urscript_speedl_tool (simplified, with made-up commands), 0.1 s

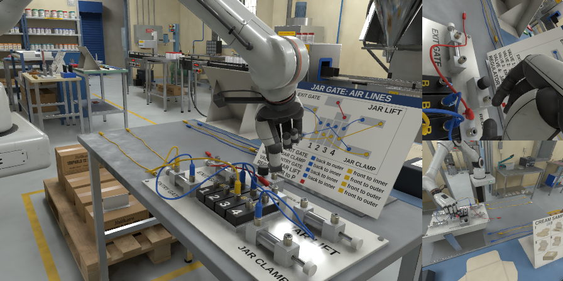R 154 286 735, 18 98 3, 8 -5 100, 13, tips 24 43 154, 25 92 157, 9 62 105, -14 58 94, -31 55 85. Base. Camera 390, 1 29 96, 100 -2 0

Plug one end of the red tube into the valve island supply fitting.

speedl(in_tool([0.008, 0.008, 0.027, 0.06, -0.28, -0.36]), a=5)
rq_move(231)
set_thumb([0.000, 0.000, 0.000])
set_index([0.000, 0.000, 0.000])
set_middle([0.000, 0.000, 0.000])
set_ring([0.000, 0.000, 0.000])
set_little([0.000, 0.000, 0.000])
set_base([0.000, 0.000, 0.00])
